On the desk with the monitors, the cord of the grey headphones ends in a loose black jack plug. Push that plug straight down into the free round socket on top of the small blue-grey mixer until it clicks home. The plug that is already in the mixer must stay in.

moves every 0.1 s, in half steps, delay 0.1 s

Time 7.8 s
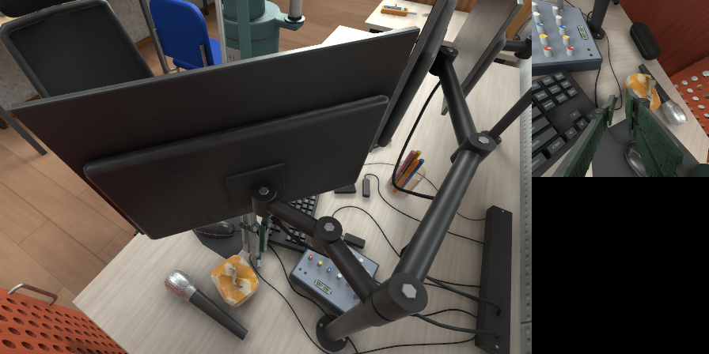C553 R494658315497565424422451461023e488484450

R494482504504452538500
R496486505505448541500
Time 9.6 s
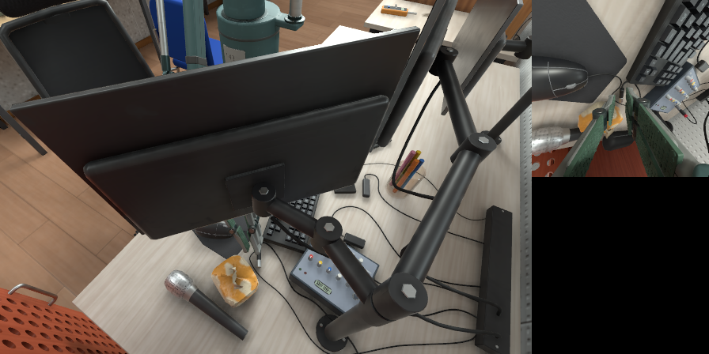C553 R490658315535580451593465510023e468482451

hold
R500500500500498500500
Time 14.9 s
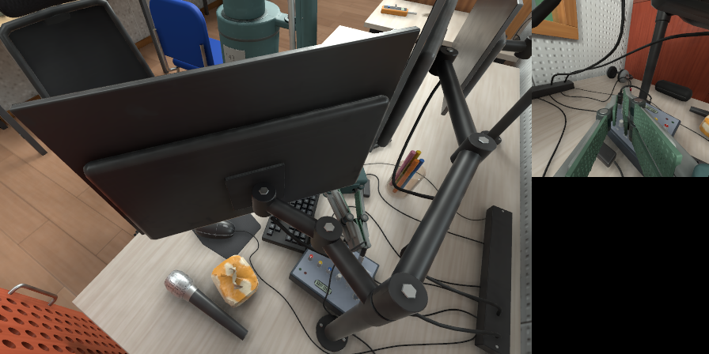C553 R557645310513518402402488485011e522501447

R517514464526510494500
R505512476527514483500
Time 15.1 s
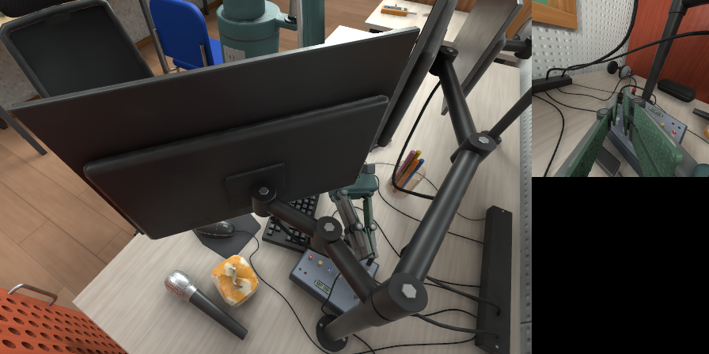C553 R560647305509526404402487487011e523501448

R500510485525512482500
R499508491519508484500
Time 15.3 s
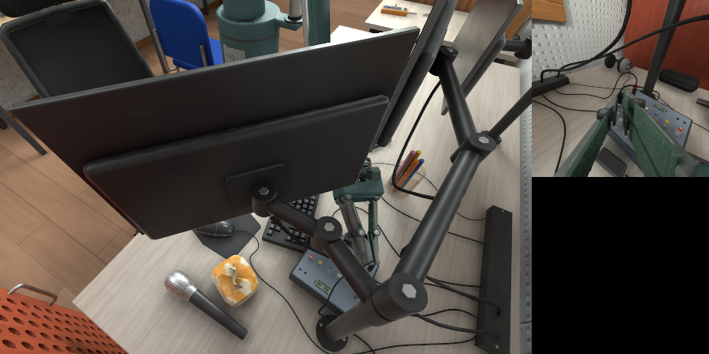C553 R560648303506535407401495491011e524498450

R499504497510506491500
R500502500503502497500
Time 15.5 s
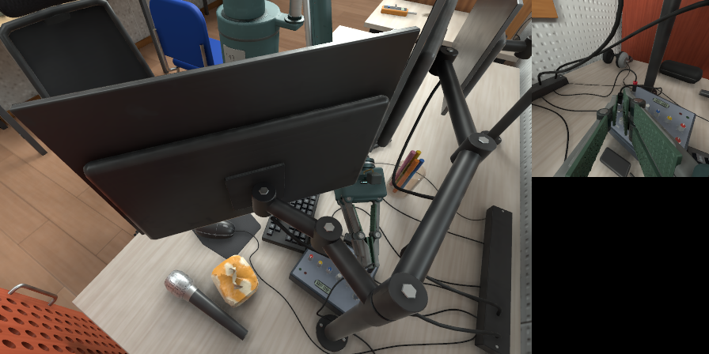C553 R560649302506541409400500494011e523496451

hold
hold
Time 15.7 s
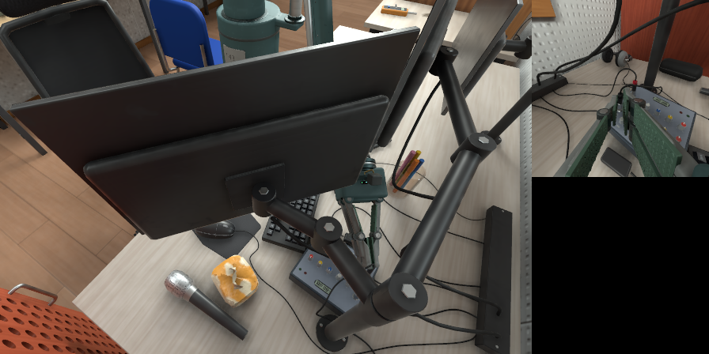C553 R560649303505541409400501494011e523495451

R501504498503498503500
R501506498506498507500
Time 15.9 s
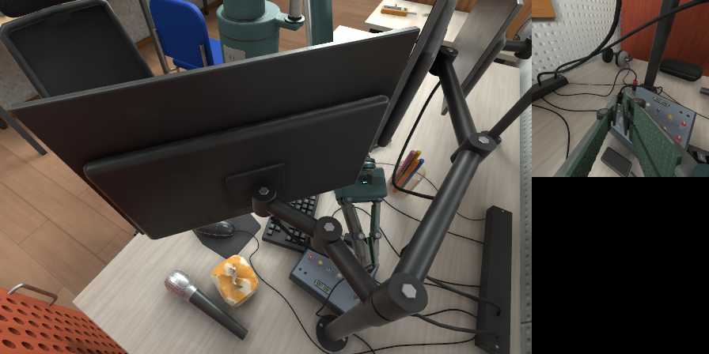C553 R560649302506542409400501494011e523495451

R500506496507498505500
R499504497506500500500
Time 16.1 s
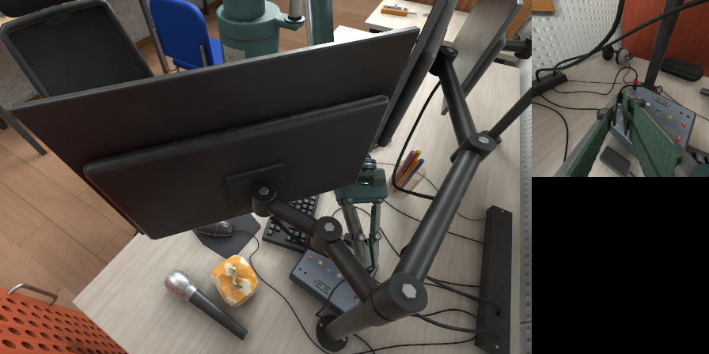C553 R560650302505544410400498493011e523495451

R500506500504500500500
R500512500
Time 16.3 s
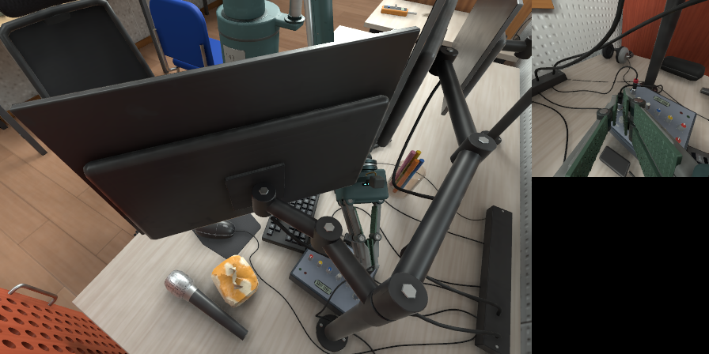C553 R560650302505545411400498493011e522495452

R501514498
R499516497
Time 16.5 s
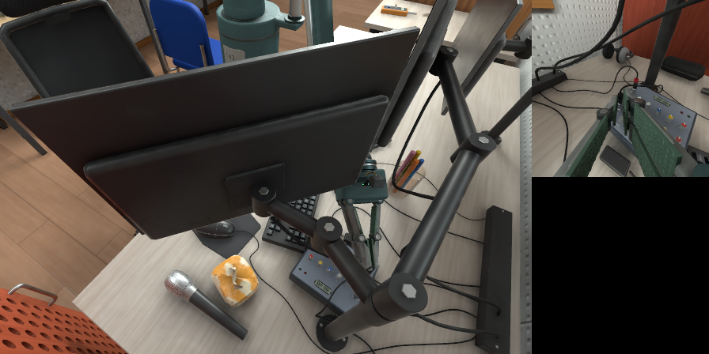C553 R560650302506544411400498493011e522495451

hold
hold
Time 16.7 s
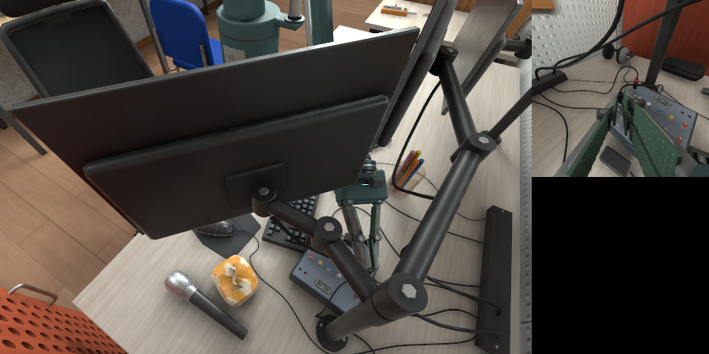C553 R560651302506544410400498493011e523496451

R498510499
R498506499504500502500
R498504499
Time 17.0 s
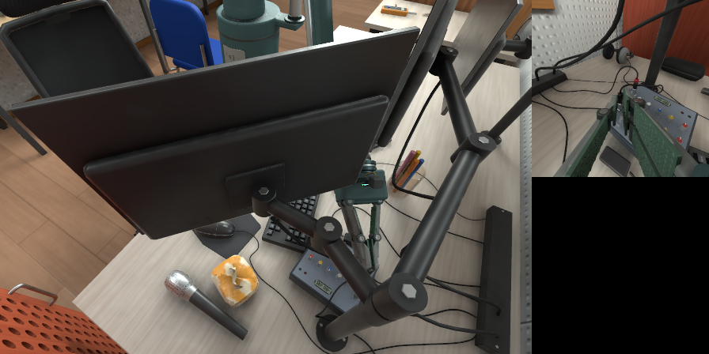C553 R560651302506544411400498493010e523496451

R500502500
R500500500
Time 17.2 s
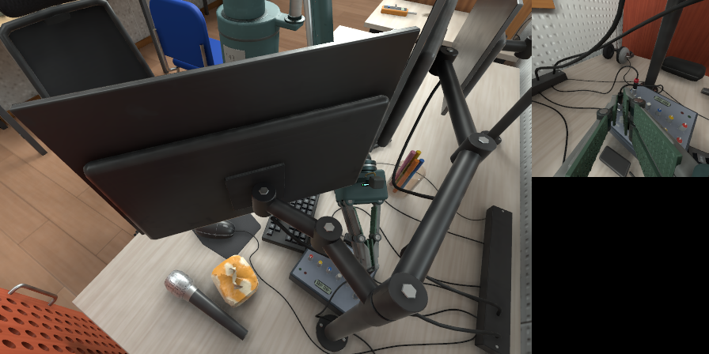C553 R560650302506545411400498493010e522495451

hold
hold
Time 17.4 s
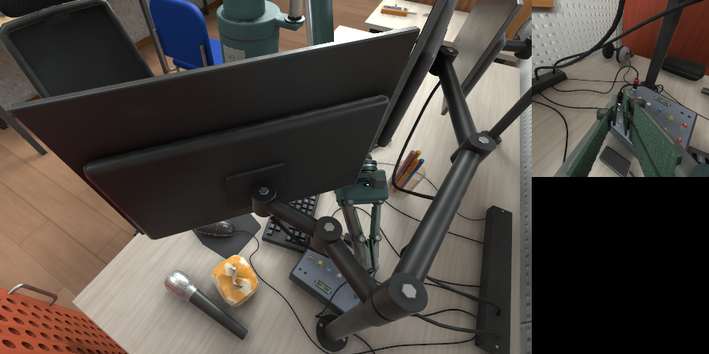C553 R560650302505545411400498493010e522495451

R500500500500500500510
R500500500500500500507
hold
